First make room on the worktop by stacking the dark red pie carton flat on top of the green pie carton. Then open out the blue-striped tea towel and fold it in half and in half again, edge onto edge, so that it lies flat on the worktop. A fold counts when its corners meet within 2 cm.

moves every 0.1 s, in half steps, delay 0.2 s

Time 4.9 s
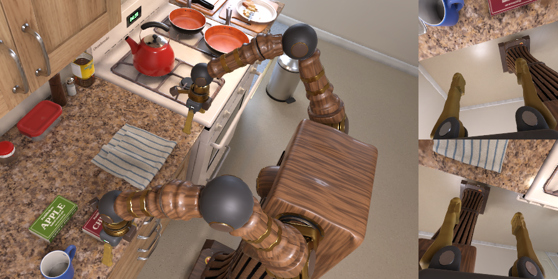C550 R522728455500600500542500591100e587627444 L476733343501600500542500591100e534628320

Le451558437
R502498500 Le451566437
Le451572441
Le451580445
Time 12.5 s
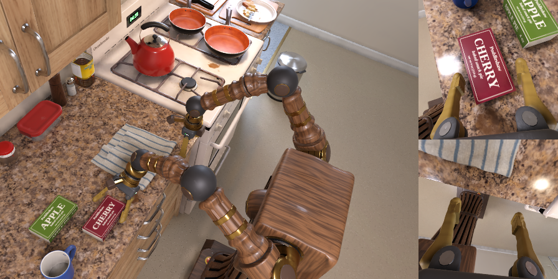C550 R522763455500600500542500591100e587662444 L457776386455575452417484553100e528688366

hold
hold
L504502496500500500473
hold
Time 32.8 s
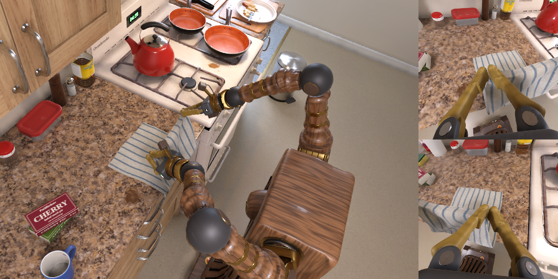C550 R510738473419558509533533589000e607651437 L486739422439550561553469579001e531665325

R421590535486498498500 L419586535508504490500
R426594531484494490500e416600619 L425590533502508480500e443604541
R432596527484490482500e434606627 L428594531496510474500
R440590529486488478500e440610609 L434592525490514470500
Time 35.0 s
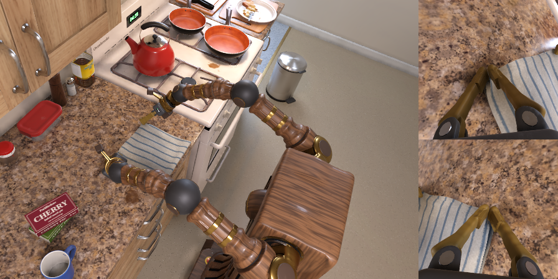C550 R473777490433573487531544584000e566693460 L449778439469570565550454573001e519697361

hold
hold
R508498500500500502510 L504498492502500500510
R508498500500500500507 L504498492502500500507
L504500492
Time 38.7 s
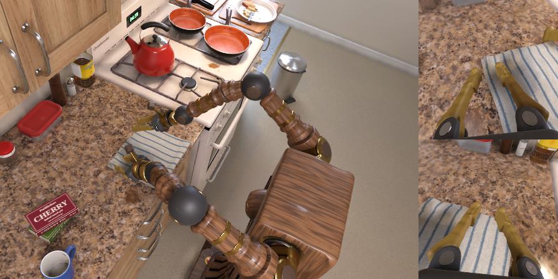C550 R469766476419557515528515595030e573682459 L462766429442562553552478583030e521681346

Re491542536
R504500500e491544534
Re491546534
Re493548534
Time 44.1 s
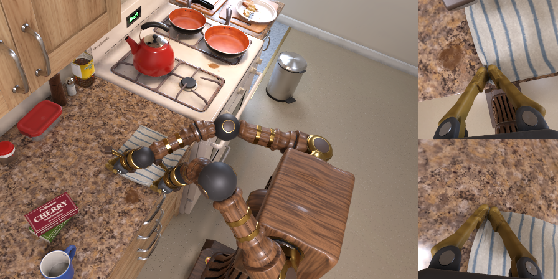C550 R449779435440575530540496591002e554718443 L493780416454586524541497591002e535672357

Le407596441
L500506496e417604445
Le427610451
R510502498 L500504496e437614457
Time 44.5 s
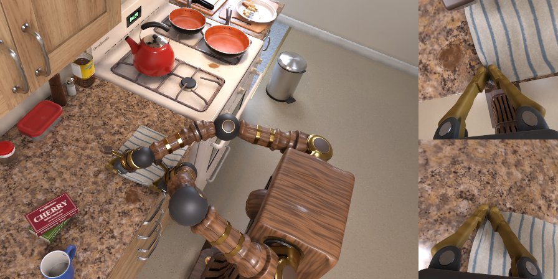C550 R449779435440575530540496591002e554717443 L493780416454586524541496591002e520683344

R512488504496500498500 L502488500e458586473
R516468512494500498500 L504466504e480544490
R523440532488498498500 L512434522e502500512
R533416549482498500500 L525408540498498498500e515478532
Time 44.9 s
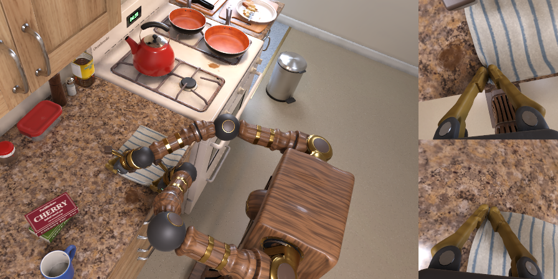C550 R449779435441575529540496591002e554717443 L493780416454586524541496591002e510698335

R539408565476496498500 L535398561498498496500
R543410577472496498500 L541400577498498494500
R545424583470496496500 L547414591498498494500
R545442583470496498500 L552432599498498494500e538502603
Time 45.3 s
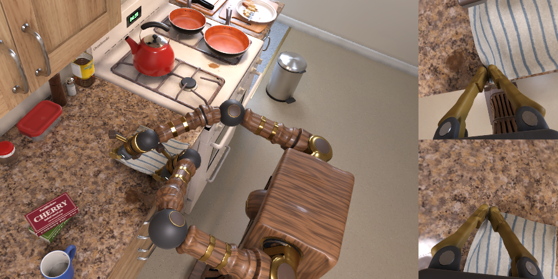C550 R453767443441578521540505592002e559708455 L495766422455586523540497592002e512693338

R545468583470496498500 L556464607496498494500e538526613
R545496585470494498500 L554496609498498494500e540544619
R545528587468494497500 L552532603498500494500e540560617
R547552589468494497500 L548560593498500494500e540574607
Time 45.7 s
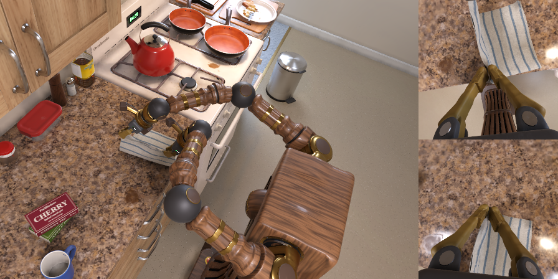C550 R460757458442581505537521590002e568704473 L503753440458588520538497592002e519689354

R545564581472494496500 L541574577e536582593
R539564571476494498500 L533576561500498496500
R535556557482494498500 L527570548e523584562
R531552548488496498500 L523566536e519580550
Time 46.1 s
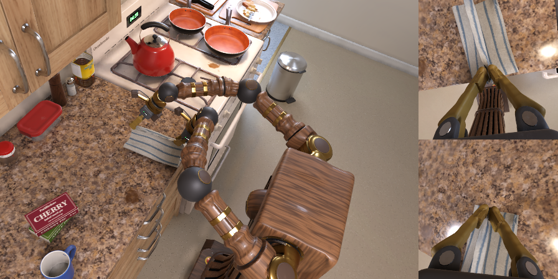C550 R467764473444582487535537586001e577714486 L511762457461591518538498593002e527697372

R525542538492496496500 L518558526500500500500
R520534528 L514546518
R516520516 L508528508e506552520
L506512502
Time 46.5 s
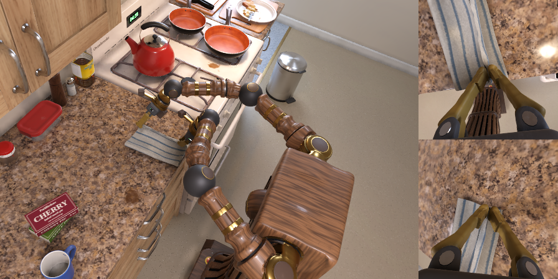C550 R471774483445581478532545583002e581722491 L515774465462591517537498593002e531708380

hold
hold
hold
R506496498500500500500
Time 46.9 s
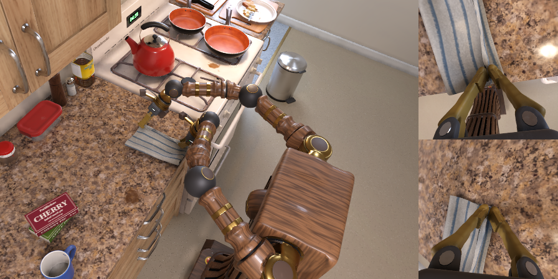C550 R473777486446581477532545583002e581724492 L516778467462591517537498593002e532711382

hold
hold
hold
hold
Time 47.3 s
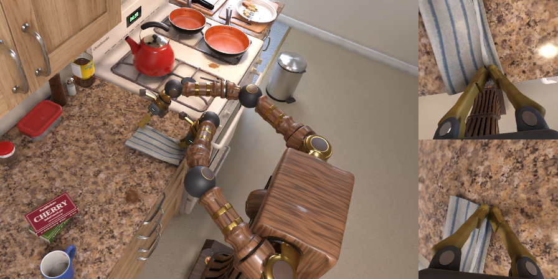C550 R473777486446581477532545583002e581724492 L516778467462591517537498593002e532711382

hold
R508496496500500500510 L504498496500500498510
R508496496500500500508 L504498496500500498508
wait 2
R510490498502500500506 L506492496500500500506
R516474502 L510476494
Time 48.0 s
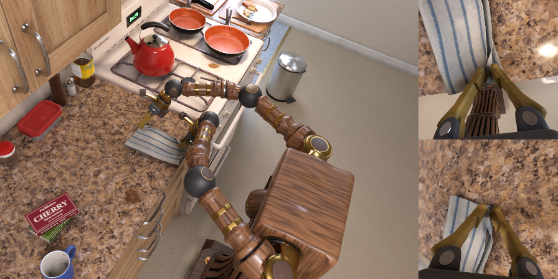C550 R473777486446581476532546583009e581724492 L516778467463591517537497593010e532712382

R520458504504500500506 L514458490500500500510
R522450500508500498500 L516448484500500498500
R516456490516502496512 L512454478498500494512
R500474474528502492500 L502474470494500488500
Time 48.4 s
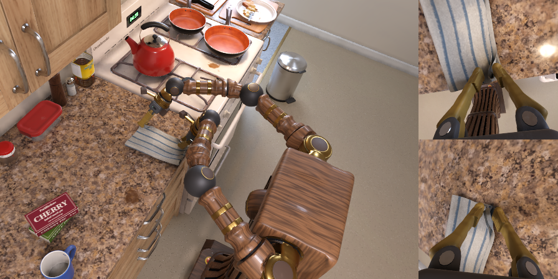C550 R473775486446581477532545583018e582722493 L516775466463591517537497593019e532709381

R487494460538502487513 L491496464492500484513
R477504454544502485500 L485508462492502482500
R475508452544502485511 L485512460492502482511
R479510454544502487500 L487514462492502484500e476540488
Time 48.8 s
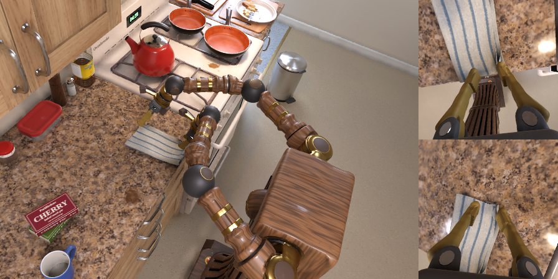C550 R474769483450586489535532588041e580716490 L517769462468594515537498593042e529706378

R483518460538502489500 L489522466492500486500
R492534472526500494500 L494540476494500490500
R498546484514500496500 L498550486
R506544496 L502546494
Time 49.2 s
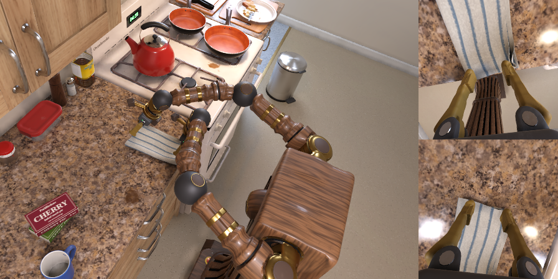C550 R469771476457590510537508593052e570711478 L514771456477597511538498593053e524708374

R504532498 L502532498
R498514502 L496516500
R494506504 L488506504
R488506510 L480508508
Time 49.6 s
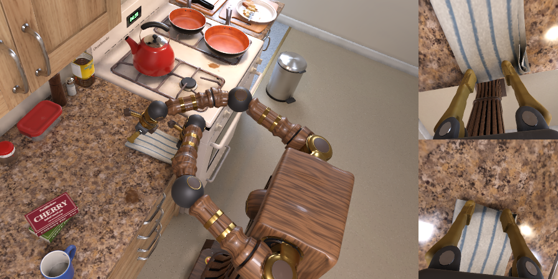C550 R467779474460590518537499593052e567714474 L513780454481598509538499593053e523712374

R488506512500500500507 L480506512500500498507
R498506516502500500500 L490506512502500498500
R506506516502500500516 L500508514502500500517
R512508518 L508508516
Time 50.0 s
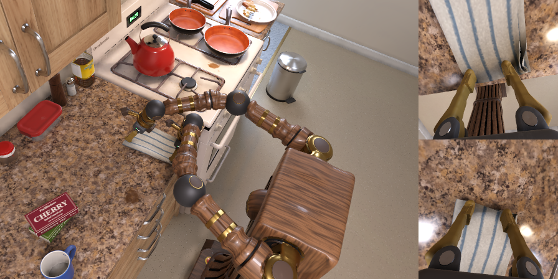C550 R465779475459590517537499593053e565716472 L511780456480598508537500593053e524713375

R514508516502500500518 L510508516502500500518
R516508516 L510508514
R516508512500500500513 L510508512502500500515
R514506508 L508508506
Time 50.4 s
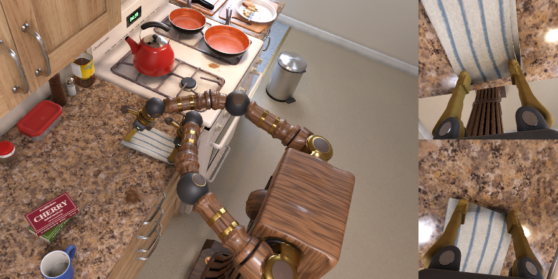C550 R465779479459590518537499593083e565717472 L511780459481598509537499593081e527714378

L506506502500500500500
R510504500502500498500
hold
hold
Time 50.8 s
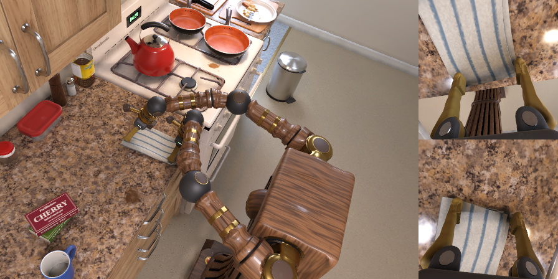C550 R465780480459589517537500593096e566717474 L511780461480598508537500593097e528715380

hold
R510496500 L504496498
R512484500 L504484498e506520510
R518466502 L502466490
R528446502 L500448476
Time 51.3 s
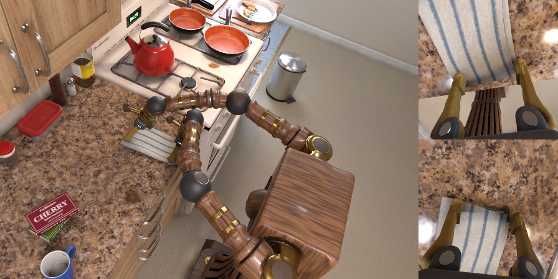C550 R465779480459590517537499593096e566717474 L511780461481598508537500593097e529715380

R548438507500502498500 L493438450502500504500
R570440511 L489442426502502506500
R586448517498502496500 L482448404502502506500e445466417
R598452518498502496500 L480452392502502506500e442474405
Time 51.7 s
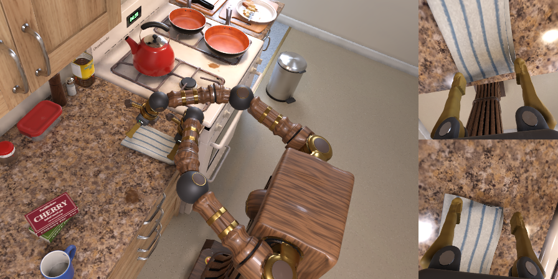C550 R469772481460590518537498593096e569712477 L510773458480598509538499593096e526711376

R604454520496502494500 L478452384502502506500e446480399
R606454520496504494503 L478452382502502506500
R606454520 L478454382500502506500
R606454520498504494500 L478454382500502506503e472482396
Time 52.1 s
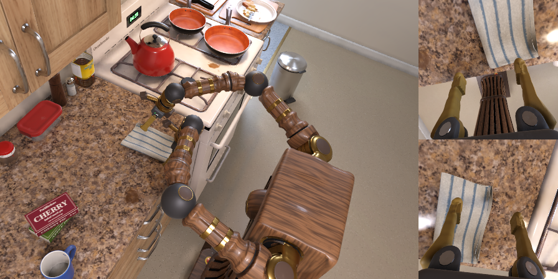C550 R482765484461591517538499592096e583703489 L507765443477597511539499592096e516702358

R606456520496502494500 L478454382500502506500e478488394
R606456520496502492500 L478454384500502506500e484492394
R602458520496502494500 L480456388500502506500e490496398
R594460518498502494500 L482458398500502506500e495500408
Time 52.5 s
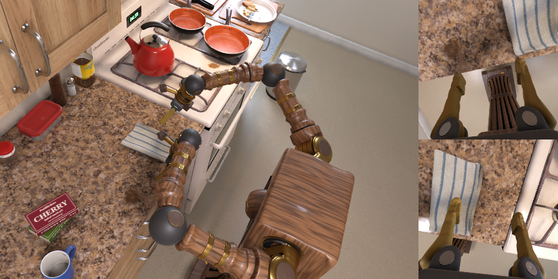C550 R502756488464592516540500592099e598698497 L502756420472595513541499591099e511695337

R576468513498502494500 L487468418
R554478509 L491478442500500504500
R530488504 L495488468
hold
